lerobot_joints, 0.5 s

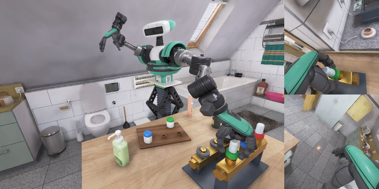R joints 121 18 -78 92 -96 100 -108, 431 31 1395, 0 0 -100, 100 0 0, 96, tips 15 -12 123, 21 106 124, 4 106 125, -13 107 122, -28 104 102. L joints 60 76 -55 42 45 -88 92, 304 807 1075, 1 0 -100, 60 -80 1, 31, tips 15 -21 124, 24 -67 125, 6 -67 125, -10 -40 66, -21 -40 59. Torso joints 397. Base. Camera 678 972 1393, -41 -85 -34, -89 46 -7
{"right_j1.pos": 120.9, "right_j2.pos": 17.8, "right_j3.pos": -77.8, "right_j4.pos": 91.6, "right_j5.pos": -96.2, "right_j6.pos": 100.3, "right_j7.pos": -107.6, "right_grip.pos": 100, "right_thumb_x.pos": 14.9, "right_thumb_y.pos": -12.0, "right_thumb_z.pos": 123.1, "right_index_x.pos": 21.1, "right_index_y.pos": 105.6, "right_index_z.pos": 124.2, "right_middle_x.pos": 3.9, "right_middle_y.pos": 106.3, "right_middle_z.pos": 125.3, "right_ring_x.pos": -12.6, "right_ring_y.pos": 106.7, "right_ring_z.pos": 121.6, "right_little_x.pos": -28.2, "right_little_y.pos": 104.3, "right_little_z.pos": 102.2, "left_j1.pos": 60.0, "left_j2.pos": 75.8, "left_j3.pos": -55.2, "left_j4.pos": 41.7, "left_j5.pos": 45.1, "left_j6.pos": -88.3, "left_j7.pos": 92.4, "left_grip.pos": 33, "left_thumb_x.pos": 14.5, "left_thumb_y.pos": -21.1, "left_thumb_z.pos": 124.0, "left_index_x.pos": 23.5, "left_index_y.pos": -67.2, "left_index_z.pos": 125.4, "left_middle_x.pos": 6.2, "left_middle_y.pos": -67.5, "left_middle_z.pos": 125.4, "left_ring_x.pos": -9.6, "left_ring_y.pos": -39.8, "left_ring_z.pos": 65.6, "left_little_x.pos": -21.0, "left_little_y.pos": -39.5, "left_little_z.pos": 59.4, "t1.pos": 396.9, "forward.pos": 0.0, "left.pos": 0.0, "turn_left.pos": 0.0}

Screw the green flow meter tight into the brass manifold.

{"right_j1.pos": 120.9, "right_j2.pos": 17.9, "right_j3.pos": -77.8, "right_j4.pos": 91.6, "right_j5.pos": -96.1, "right_j6.pos": 100.3, "right_j7.pos": -107.6, "right_grip.pos": 100, "right_thumb_x.pos": 14.9, "right_thumb_y.pos": -12.0, "right_thumb_z.pos": 123.1, "right_index_x.pos": 21.1, "right_index_y.pos": 105.6, "right_index_z.pos": 124.3, "right_middle_x.pos": 3.9, "right_middle_y.pos": 106.3, "right_middle_z.pos": 125.3, "right_ring_x.pos": -12.6, "right_ring_y.pos": 106.7, "right_ring_z.pos": 121.6, "right_little_x.pos": -28.2, "right_little_y.pos": 104.3, "right_little_z.pos": 102.2, "left_j1.pos": 60.0, "left_j2.pos": 75.7, "left_j3.pos": -55.4, "left_j4.pos": 41.7, "left_j5.pos": 45.1, "left_j6.pos": -88.2, "left_j7.pos": 92.2, "left_grip.pos": 13, "left_thumb_x.pos": 15.5, "left_thumb_y.pos": -28.9, "left_thumb_z.pos": 123.0, "left_index_x.pos": 23.7, "left_index_y.pos": -61.0, "left_index_z.pos": 124.6, "left_middle_x.pos": 6.3, "left_middle_y.pos": -60.9, "left_middle_z.pos": 124.0, "left_ring_x.pos": -9.6, "left_ring_y.pos": -40.8, "left_ring_z.pos": 63.6, "left_little_x.pos": -21.0, "left_little_y.pos": -39.5, "left_little_z.pos": 57.4, "t1.pos": 396.9, "forward.pos": 0.1, "left.pos": 0.1, "turn_left.pos": 0.0}
